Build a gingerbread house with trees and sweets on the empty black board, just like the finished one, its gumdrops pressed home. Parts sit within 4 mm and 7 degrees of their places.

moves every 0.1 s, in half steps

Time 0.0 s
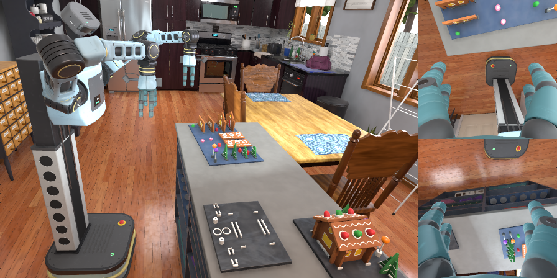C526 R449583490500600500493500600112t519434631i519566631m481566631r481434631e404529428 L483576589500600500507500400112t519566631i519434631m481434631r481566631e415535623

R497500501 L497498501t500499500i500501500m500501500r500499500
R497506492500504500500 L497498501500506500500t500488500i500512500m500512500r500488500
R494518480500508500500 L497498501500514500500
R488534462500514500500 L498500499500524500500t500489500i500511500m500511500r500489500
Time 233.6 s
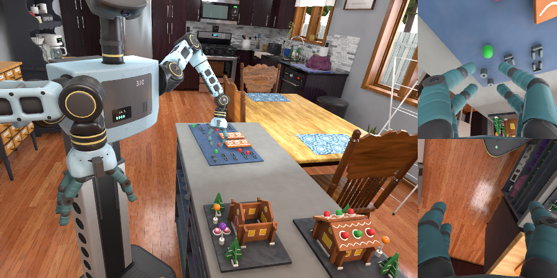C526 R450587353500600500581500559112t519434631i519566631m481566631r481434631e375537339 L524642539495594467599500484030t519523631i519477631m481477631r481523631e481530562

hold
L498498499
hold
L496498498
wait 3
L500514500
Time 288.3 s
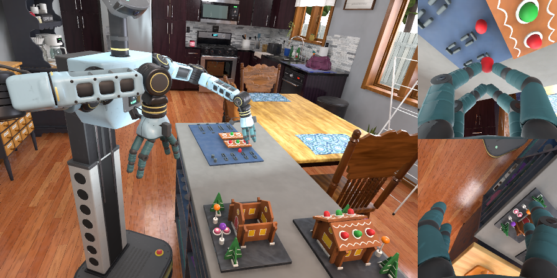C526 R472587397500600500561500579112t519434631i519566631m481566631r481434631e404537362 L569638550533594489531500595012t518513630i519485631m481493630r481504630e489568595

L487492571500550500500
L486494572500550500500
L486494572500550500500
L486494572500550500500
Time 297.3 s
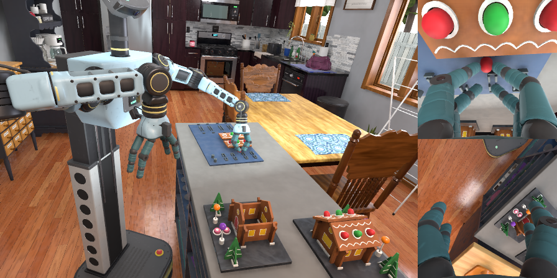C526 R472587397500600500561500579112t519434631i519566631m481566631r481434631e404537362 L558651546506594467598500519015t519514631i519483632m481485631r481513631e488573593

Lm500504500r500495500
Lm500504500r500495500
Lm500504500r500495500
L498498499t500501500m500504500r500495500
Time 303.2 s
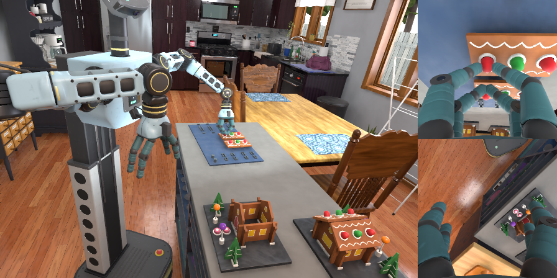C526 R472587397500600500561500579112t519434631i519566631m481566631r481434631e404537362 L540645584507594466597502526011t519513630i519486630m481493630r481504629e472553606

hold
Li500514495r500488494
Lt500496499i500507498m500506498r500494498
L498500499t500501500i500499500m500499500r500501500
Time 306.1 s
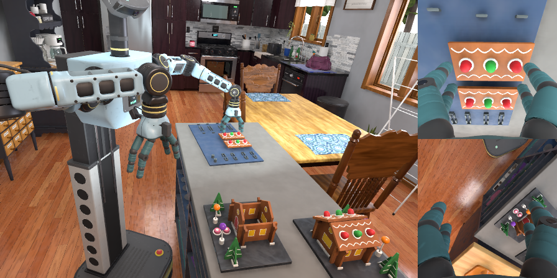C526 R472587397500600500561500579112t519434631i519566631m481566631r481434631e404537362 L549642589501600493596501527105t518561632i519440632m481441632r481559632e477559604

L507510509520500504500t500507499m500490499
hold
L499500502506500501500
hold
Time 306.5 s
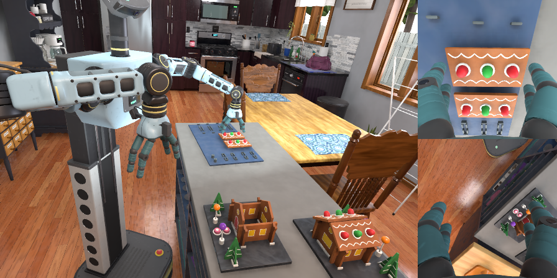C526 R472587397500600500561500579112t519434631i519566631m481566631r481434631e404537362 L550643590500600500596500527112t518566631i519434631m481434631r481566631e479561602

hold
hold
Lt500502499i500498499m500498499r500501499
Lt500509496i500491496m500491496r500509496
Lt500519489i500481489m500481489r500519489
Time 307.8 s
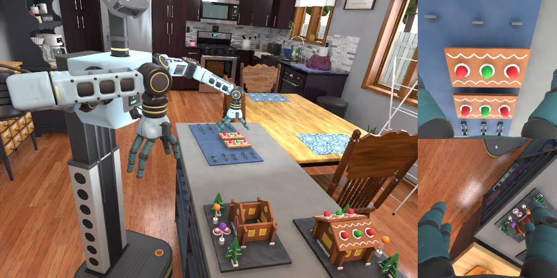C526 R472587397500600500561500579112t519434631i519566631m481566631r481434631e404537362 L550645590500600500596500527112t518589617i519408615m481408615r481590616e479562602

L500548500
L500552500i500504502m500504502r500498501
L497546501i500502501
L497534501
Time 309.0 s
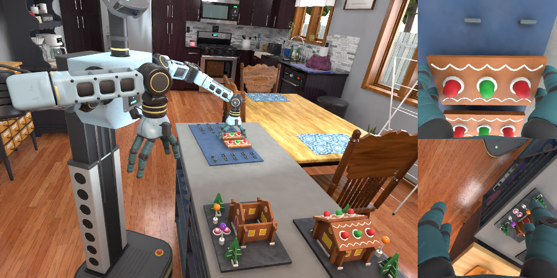C526 R472587397500600500561500579112t519434631i519566631m481566631r481434631e404537362 L550654590500600500596500527112t518579623i519420622m481420622r481579623e481567600

Lt500501500i500499500m500499500r500499502
Lt500496502i500508504m500508504r500493503
Lt500490505i500517508m500518508r500485507
Lt500485506i500524509m500525509r500477508
Lm500523509r500478508
hold
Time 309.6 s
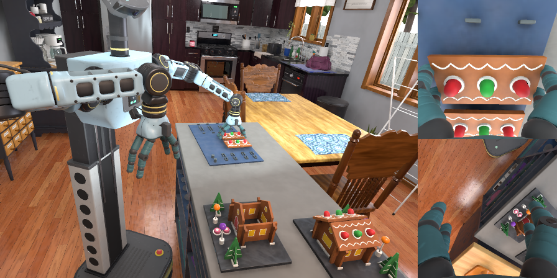C526 R472587397500600500561500579112t519434631i519566631m481566631r481434631e404537362 L550654590500600500596500527112t518577624i519422623m481422623r481577624e481567600

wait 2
L498490499t500487506
L499474497
L498448488
L498432471498500499500
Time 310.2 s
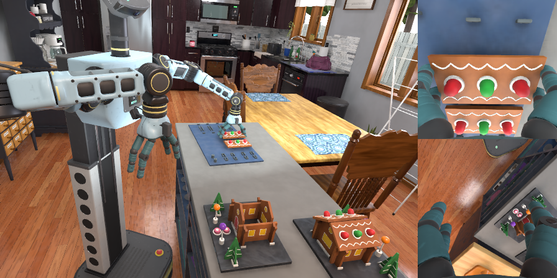C526 R472587397500600500561500579112t519434631i519566631m481566631r481434631e404537362 L550651590500600500596500527112t518577624i519422623m481422623r481577624e481565601

L495438432492502499500
L493458395488502497500
L494474369486502498500
L496482359486502498500
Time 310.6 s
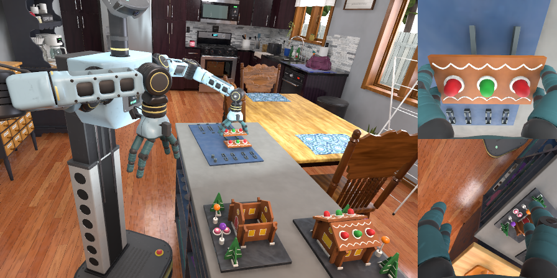C526 R472587397500600500561500579112t519434631i519566631m481566631r481434631e404537362 L550643576501600495596500527112t518577624i519422623m481422623r481577624e480563601

L495484356484502497500
L495484356484502497500
L493484355484502497500
L493484355485502495500
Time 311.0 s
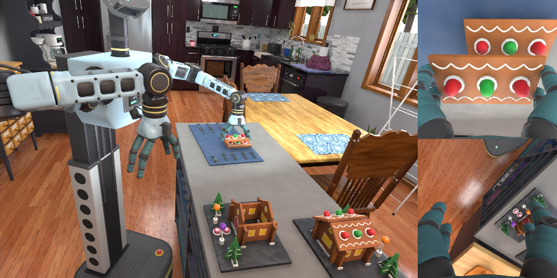C526 R472587397500600500561500579112t519434631i519566631m481566631r481434631e404537362 L549641552503599487597501526112t518577624i519422623m481422623r481577624e484568598

L495484356485502495500
L495484356485504495500e541534455
L496484354484504497500
L493484355484502497500
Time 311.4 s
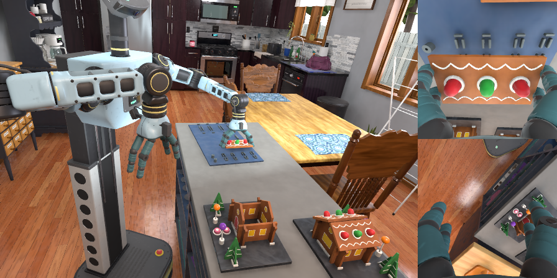C526 R472587397500600500561500579112t519434631i519566631m481566631r481434631e404537362 L549638528504598479597501524112t518577624i519422623m481422623r481577624e491574591

L493486355484502497500
L495484356485502495500
L495484356485502495500
L495484356485502495500
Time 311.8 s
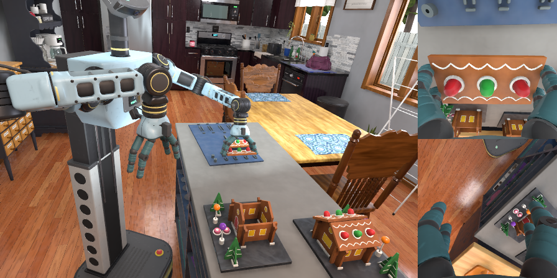C526 R472587397500600500561500579112t519434631i519566631m481566631r481434631e404537362 L549636504506596471597501523112t518577624i519422623m481422623r481577624e498580580

L493484355483502495500
L495484356483502495500
L492484357483502495500
L494484358485502495500
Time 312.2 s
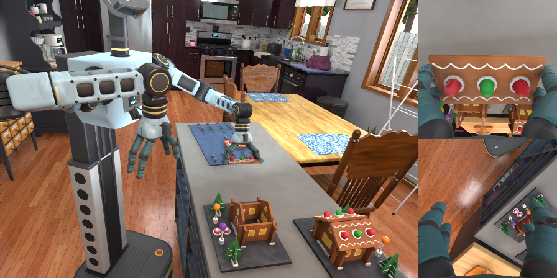C526 R472587397500600500561500579112t519434631i519566631m481566631r481434631e404537362 L548634480507592462598501522112t518577624i519422623m481422623r481577624e503585565

L494484358485502495500
L494484358485502495500
L494484358485502495500
L494484358483502495500
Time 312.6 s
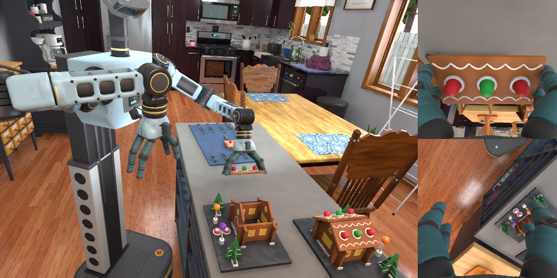C526 R472587396500600500561500579112t519434631i519566631m481566631r481434631e404537362 L548632456508589455598501520112t518577624i519422623m481422623r481577624e507587548

L496486359483502495500
L495486361483502495500
L495486376486502496500
L495488395489500495500
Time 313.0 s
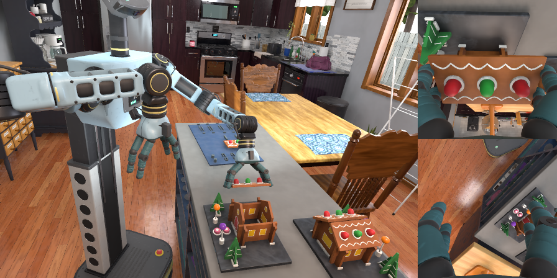C526 R472587396500600500561500579112t519434631i519566631m481566631r481434631e404537362 L547630432509585448598501518112t518577624i519422623m481422623r481577624e507586529

L496490424491500496500
L497492451
L498494475494500498500
L500498491
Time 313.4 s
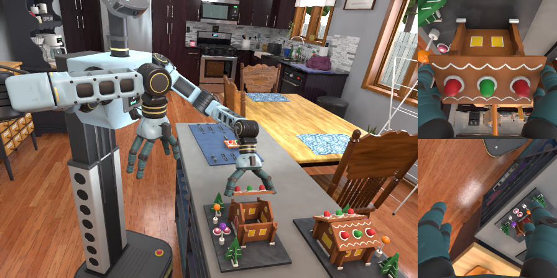C526 R472587396500600500561500579112t519434631i519566631m481566631r481434631e404537362 L547628421510583444598501518112t518577624i519422623m481422623r481577624e505584520

hold
hold
hold
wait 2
L498496506
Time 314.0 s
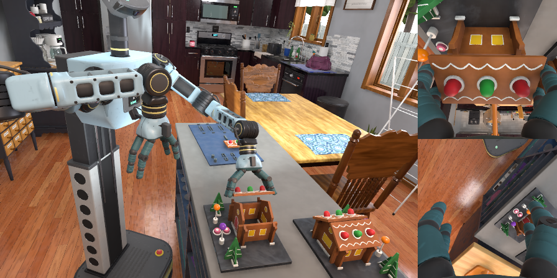C526 R472587396500600500561500579112t519434631i519566631m481566631r481434631e404537362 L547628421510582444598500518112t518577624i519422623m481422623r481577624e505584520

L499496506
hold
hold
hold
L497500503t500486506r500480508
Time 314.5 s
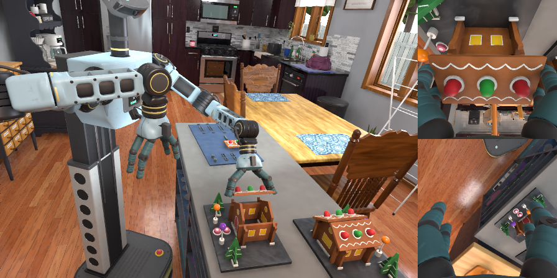C526 R472587396500600500561500579112t519434631i519566631m481566631r481434631e404537362 L547628421510582444598500518112t518577624i519422623m481422623r481577624e505584520

L496502500
L496504500
L496506498
L497506497
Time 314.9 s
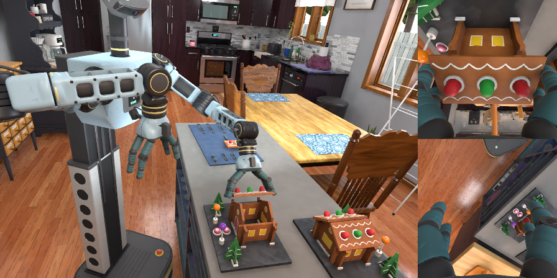C526 R472587396500600500561500579112t519434631i519566631m481566631r481434631e404537362 L547629421510582444598500518112t518577624i519422623m481422623r481577624e505584520

L500508496
L500508496
L500508496
L500508496
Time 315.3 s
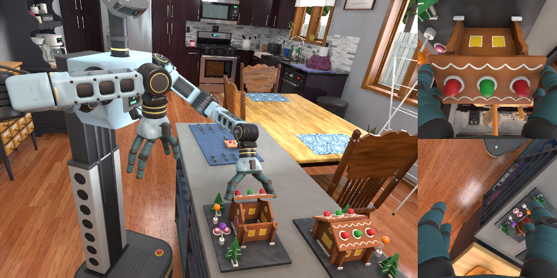C526 R472587396500600500561500579112t519434631i519566631m481566631r481434631e404537362 L547631419510582444598500518112t518577624i519422623m481422623r481577624e504584518

L500508496
L500508496
L499508497
L499508497
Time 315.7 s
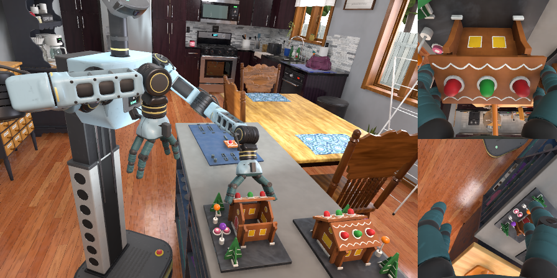C526 R472587396500600500561500579112t519434631i519566631m481566631r481434631e404537362 L547633418510582444598500518112t518577624i519422623m481422623r481577624e503584516

L499508497
L499506497
hold
hold
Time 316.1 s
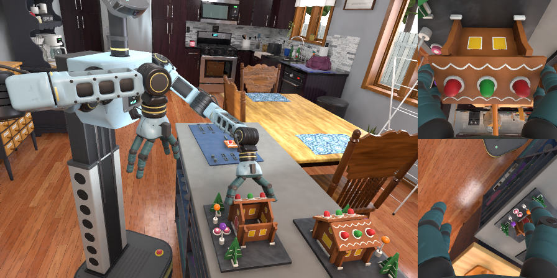C526 R472587397500600500561500579112t519434631i519566631m481566631r481434631e404537362 L547633418510582444598500518112t518577624i519422623m481422623r481577624e503584515

L498498504
hold
hold
hold
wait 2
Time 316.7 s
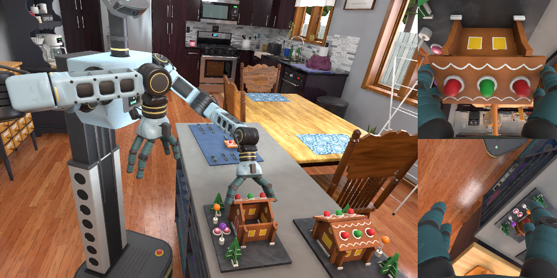C526 R472587396500600500561500579112t519434631i519566631m481566631r481434631e404537362 L547633418510582444598500518112t518577624i519421623m481421623r481578624e503584515

Lt500491504i500512506m500513506r500488505
Lt500499501i500502501m500502501r500498501
Lt500502499i500498499m500498499r500502499
Lt500504498i500496498m500496498r500504498
Lt500504497i500496497m500496497r500504497
Li500497498m500497498
Lt500503498i500497498m500497498r500504498
L498498504t500503499
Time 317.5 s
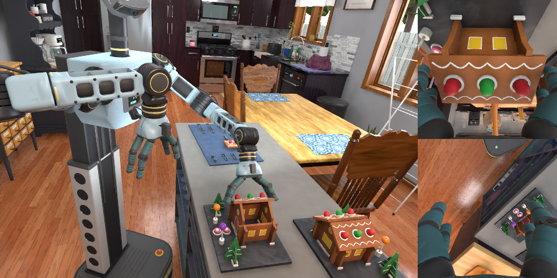C526 R472587396500600500561500579112t519434631i519566631m481566631r481434631e404537362 L547633418510582444598500518112t518582621i519417620m481417620r481582621e503584515

Li500498499m500498499r500503499
Lt500502499r500501499
L496490509
L494474519
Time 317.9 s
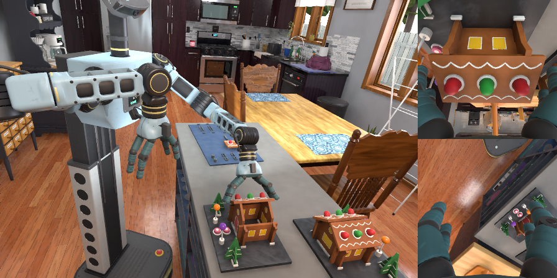C526 R472587396500600500561500579112t519434631i519566631m481566631r481434631e404537362 L547633418510582444598500518112t518585619i519415619m481415619r481585619e503584516

L494458528
L493446536
L493438532
L494434524r500501499
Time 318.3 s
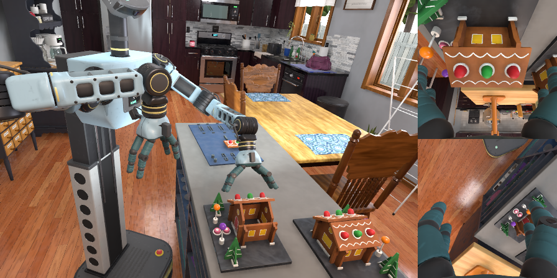C526 R472587397500600500561500579112t519434631i519566631m481566631r481434631e404537362 L546624423510582444598500518112t518585619i519415619m481415619r481584620e506584522

L496440514
L499450508
L498466504
L498480504r500502499
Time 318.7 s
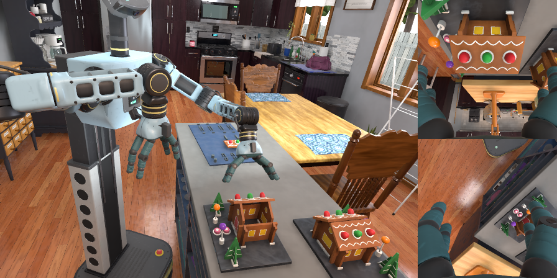C526 R472587396500600500561500579112t519434631i519566631m481566631r481434631e404537362 L546617424510582444598500518112t518585619i519415619m481415619r481584620e508581524

hold
hold
hold
hold
B502498497
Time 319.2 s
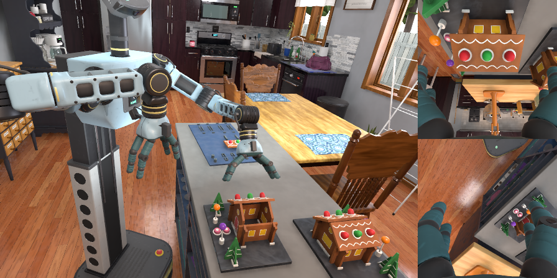C526 R472587396500600500561500579112t519434631i519566631m481566631r481434631e404537362 L546616424510582444598500518112t518585619i519415619m481415619r481586619e508581524

B507490489
B515479478
B523469467
B528460458
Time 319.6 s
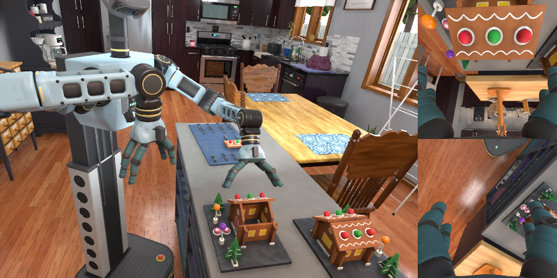C526 R469586385500600499566501575112t519434631i519566631m481566631r481434631e399537354 L545616409507582443599501512112t518585619i519415619m481415619r481586619e513580509

B532453451
B535449447
B536448445
B535450447
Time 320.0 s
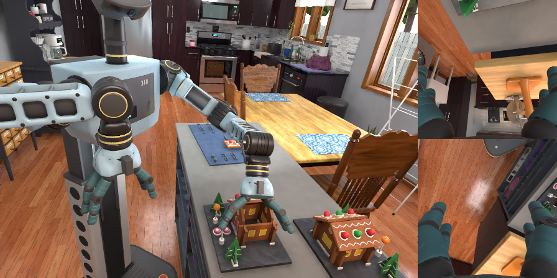C526 R460587351500600500577500564112t519434631i519566631m481566631r481434631e385537333 L538616363498582443600501497112t518585619i519415619m481415619r481586619e522580469

B532454451
B528460457
B523468466
B516478477
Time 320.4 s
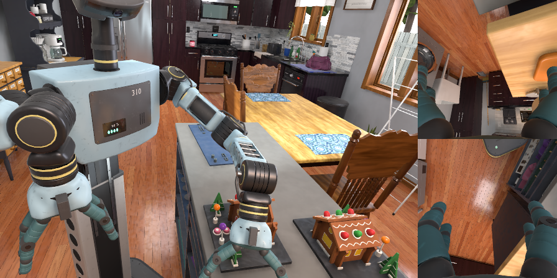C526 R447587326500600501584500553112t519434631i519566631m481566631r481434631e371537318 L526616327491582444599500484112t518585619i519415619m481415619r481586619e525581435

B508489489
hold
hold
hold
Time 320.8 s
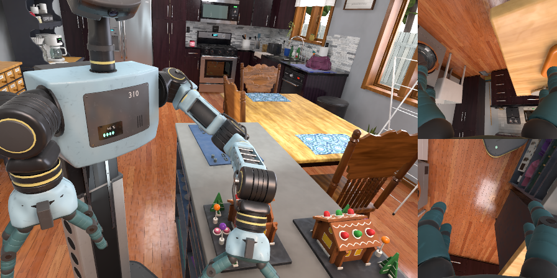C526 R445586323500600500585500552112t519434631i519566631m481566631r481434631e369537315 L524616323489582444598500482112t518585619i519415619m481415619r481586619e525581430

hold
hold
hold
hold
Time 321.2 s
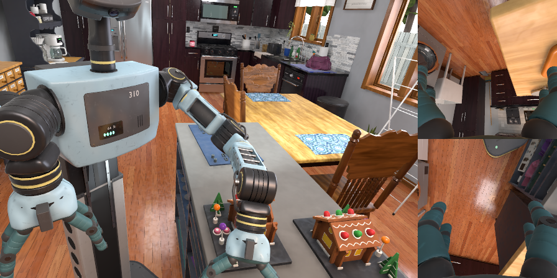C526 R445587322500600500585500552112t519434631i519566631m481566631r481434631e369537315 L524616322489582444598500482112t518585619i519415619m481415619r481586619e524580429

hold
L501476513t500501499i500499499m500499499r500501499
L502458525502500501500
L508458558504498500500
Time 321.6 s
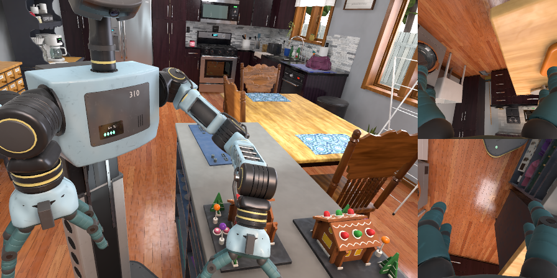C526 R445587323500600500585500552112t519434631i519566631m481566631r481434631e369537315 L524613323489582444598500482112t518585619i519415619m481415619r481585619e525580430

L511474594506496501500
L517494627509494500500i500498499m500498499
L517508642511494500500
L519516648513494501500
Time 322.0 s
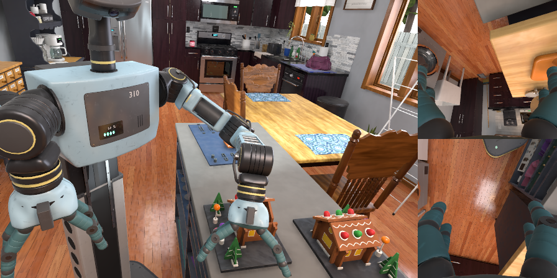C526 R445587323500600500585500552112t519434631i519566631m481566631r481434631e369537315 L527611341492584447599501485112t518585619i519414619m481414619r481585619e532582445

L518518645513494501500
L518518645512494503500
L518518645512494503500
L517520647513494501500
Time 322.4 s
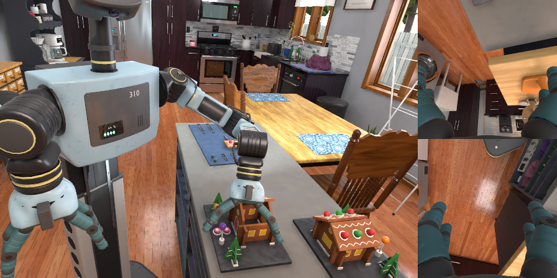C526 R445587323500600500585500552112t519434631i519566631m481566631r481434631e369537315 L530614364493587451599502490112t518585619i519413618m481413618r481585619e535584465

L517520647513494501500
L517520647513494501500
L517518647513494501500
L517518647513494501500
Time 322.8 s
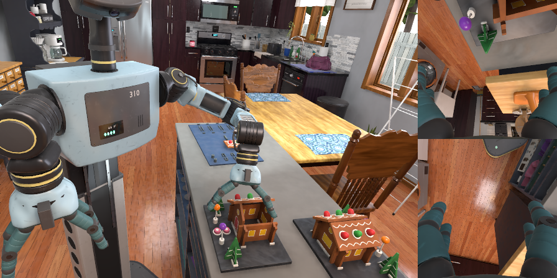C526 R445587323500600500585500552112t519434631i519566631m481566631r481434631e369537315 L533617387495590456600502494112t518585619i519413618m481413618r481585619e534580487

L518518645513494501500
L518518645512492503500
L518518645512492503500
L517518647513494501500
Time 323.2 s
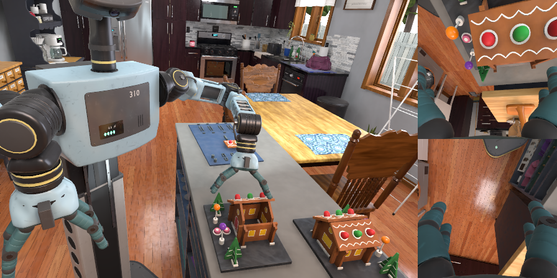C526 R445587323500600500585500552112t519434631i519566631m481566631r481434631e369537315 L536620411496592461600503498112t518585619i519413618m481413618r481585619e527566508

L518518645513494501500
L518516645513494501500
L518516645513492501500
L518516645513492501500e428388536
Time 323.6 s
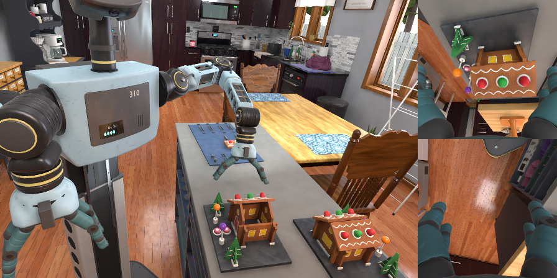C526 R445587323500600500585500552112t519434631i519566631m481566631r481434631e369537315 L539623435497594467600504502112t518585619i519413618m481413618r481585619e517544520

L518516645513492501500
L518516643511492500500
L518516645511492500500
L518516645511492500500
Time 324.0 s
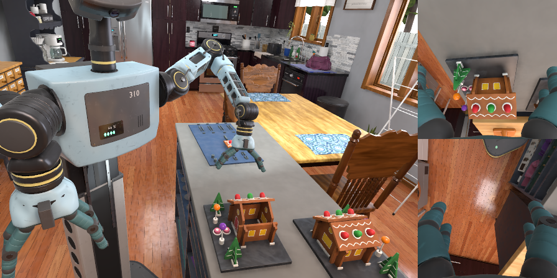C526 R445587323500600500585500552112t519434631i519566631m481566631r481434631e369537315 L542626458498596472600504507112t518585619i519413618m481413618r481585619e505530524

L516516644513494501500
L517518642513494501500
L517518642513494501500
L518518643513492501500
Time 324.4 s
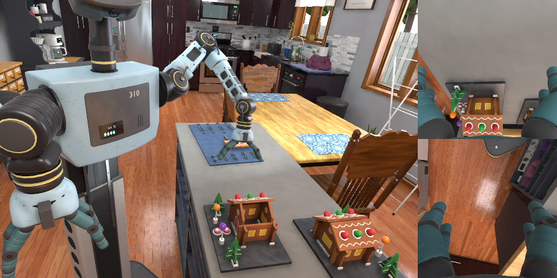C526 R445587323500600500585500552112t519434631i519566631m481566631r481434631e369537315 L545629482499597478599504510112t518585619i519413618m481413618r481585619e498525525

L518516645513492499500e476502511
L516516644512492498500
L516516644512494498500
L516518644513494501500
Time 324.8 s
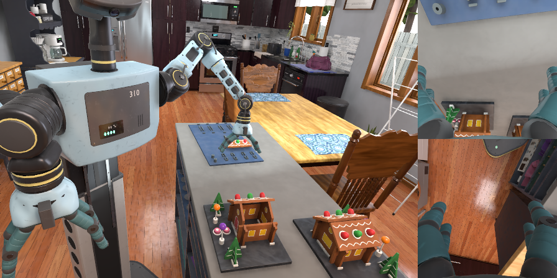C526 R445587323500600500585500552112t519434631i519566631m481566631r481434631e369537315 L549632505500599483599503515112t518585619i519413618m481413618r481585619e494525527

L517518642513494501500
L517518642513492501500
R498500499 L517518641513492499500
L517518641513492499500
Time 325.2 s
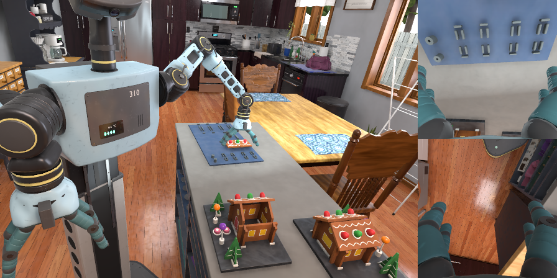C526 R445587323500600500585500552112t519434631i519566631m481566631r481434631e369537315 L552635529499599489598503519112t518585619i519413618m481413618r481585619e495529528

L519518641513492499500
L519518641513494501500e526554505
L518518639513494501500
L516520623511494500500
